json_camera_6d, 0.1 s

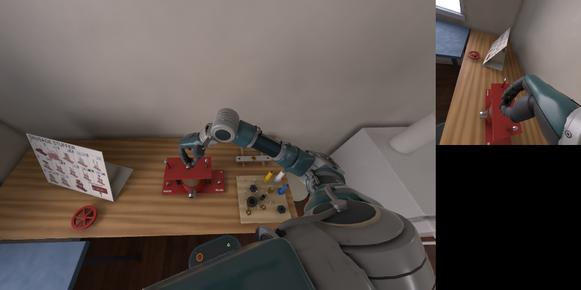R -102 58 572, -12 73 67, -88 -39 27, 12, tips 15 32 124, 25 57 126, 6 60 125, -10 43 56, -22 42 51. Base. Camera 838, 0 -56 -83
{"arm": {"position": [-0.102, 0.058, 0.572], "rotation": [-0.455, 0.558, -0.694, -0.883, -0.386, 0.268], "gripper": 0.012, "thumb": [0.015, 0.032, 0.124], "index": [0.025, 0.057, 0.126], "middle": [0.006, 0.060, 0.125], "ring": [-0.010, 0.043, 0.056], "little": [-0.022, 0.042, 0.051]}, "base": [0.000, 0.000, 0.000]}

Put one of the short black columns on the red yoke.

{"arm": {"position": [-0.161, 0.036, 0.580], "rotation": [-0.678, 0.427, -0.599, -0.713, -0.580, 0.394], "gripper": 0.000, "thumb": [0.019, 0.056, 0.115], "index": [0.022, 0.045, 0.121], "middle": [0.006, 0.049, 0.119], "ring": [-0.010, 0.043, 0.056], "little": [-0.021, 0.041, 0.051]}, "base": [0.000, 0.000, 0.000]}
